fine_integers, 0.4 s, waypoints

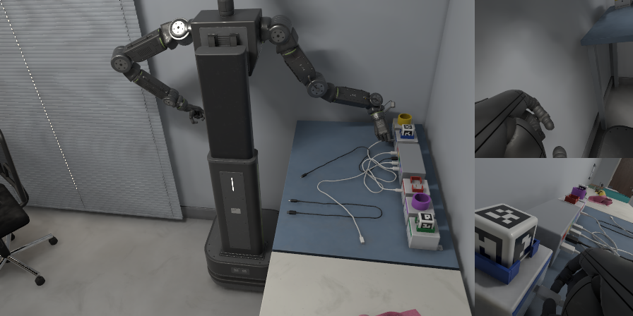R 82 -703 33, -2 -41 -91, -100 -1 3, 3, tips 15 28 91, 15 48 92, 6 38 53, -8 36 47, -18 35 42. L 132 222 75, -21 -27 -94, -79 62 0, 13, tips 14 -21 90, 15 -58 91, 6 -37 62, -8 -33 55, -18 -33 50. Base. Camera -1623 -436 1152, 79 22 -58, 20 -98 -9
8174,-70309,3275,19973,-19563,3930,283,1529,2770,9075,1537,4821,9192,564,3804,5261,-811,3586,4663,-1836,3500,4243,13204,22162,7505,12331,-25356,2200,1326,1426,-2140,9046,1454,-5757,9132,558,-3696,6183,-827,-3342,5524,-1804,-3317,4986,0,0,0

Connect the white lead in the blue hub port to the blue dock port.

8185,-70823,3352,19922,-19536,4024,0,1816,4876,7768,1991,2825,7702,564,3806,5254,-818,3601,4641,-1780,3423,4313,13125,22181,7512,12333,-25365,2209,1335,1431,-2172,9047,1456,-5712,9129,556,-3707,6137,-832,-3434,5526,-1749,-3322,4931,0,1,-3
